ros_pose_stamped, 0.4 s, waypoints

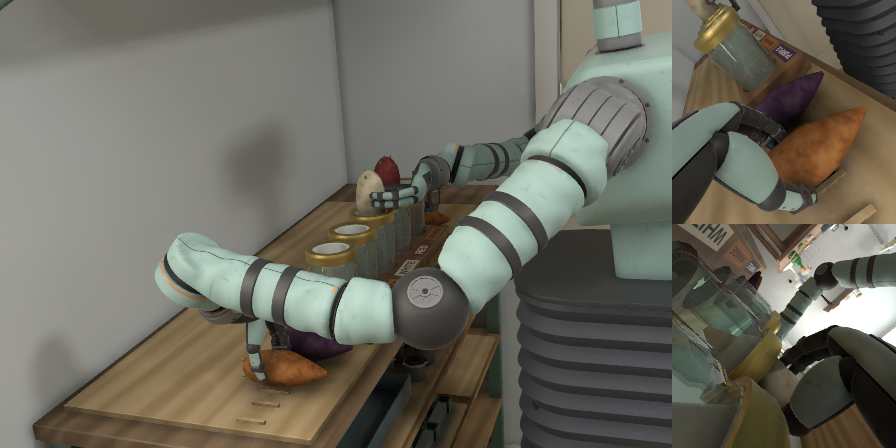R 430 -7 167, 87 49 0, -49 87 0, 49, tips 13 6 105, 18 67 105, 3 68 106. L 460 375 40, -14 0 -99, 1 100 0, 46, tips 13 -10 105, 18 -69 105, 3 -69 105. Base. Camera -17 1247 539, 37 -88 -30, -93 -36 -9
right_pose: {position: {x: 0.4297, y: -0.0066, z: 0.1675}, orientation: {x: -0.178, y: 0.686, z: 0.180, w: 0.682}}
right_gripper: {position: 0.0486}
right_thumb: {thumb_x: 0.0128, thumb_y: 0.0064, thumb_z: 0.1047}
right_index: {index_x: 0.0181, index_y: 0.0675, index_z: 0.1053}
right_middle: {middle_x: 0.0034, middle_y: 0.0676, middle_z: 0.1056}
left_pose: {position: {x: 0.4600, y: 0.3750, z: 0.0403}, orientation: {x: -0.006, y: -0.998, z: 0.001, w: 0.069}}
left_gripper: {position: 0.0464}
left_thumb: {thumb_x: 0.0127, thumb_y: -0.0099, thumb_z: 0.1045}
left_index: {index_x: 0.0180, index_y: -0.0688, index_z: 0.1052}
left_middle: {middle_x: 0.0032, middle_y: -0.0689, middle_z: 0.1054}
base: {forward: 0.0000, left: 0.0000, turn_left: 0.000}

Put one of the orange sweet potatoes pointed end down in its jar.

right_pose: {position: {x: 0.4034, y: -0.0223, z: 0.1715}, orientation: {x: -0.179, y: 0.686, z: 0.180, w: 0.682}}
right_gripper: {position: 0.0647}
right_thumb: {thumb_x: 0.0127, thumb_y: 0.0003, thumb_z: 0.1047}
right_index: {index_x: 0.0181, index_y: 0.0773, index_z: 0.1053}
right_middle: {middle_x: 0.0034, middle_y: 0.0776, middle_z: 0.1056}
left_pose: {position: {x: 0.4604, y: 0.3749, z: 0.0539}, orientation: {x: -0.006, y: -0.998, z: 0.001, w: 0.069}}
left_gripper: {position: 0.0304}
left_thumb: {thumb_x: 0.0137, thumb_y: -0.0275, thumb_z: 0.1025}
left_index: {index_x: 0.0172, index_y: -0.0568, index_z: 0.1042}
left_middle: {middle_x: 0.0032, middle_y: -0.0609, middle_z: 0.1042}
base: {forward: 0.0001, left: 0.0001, turn_left: 0.000}
